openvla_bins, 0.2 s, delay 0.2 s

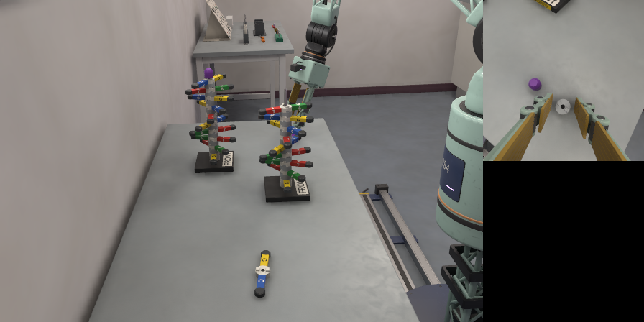R 181 -128 1750, -29 93 22, -48 -34 81, 50. Camera 645, -4 -91 -41

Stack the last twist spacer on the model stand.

128 128 128 128 128 128 29
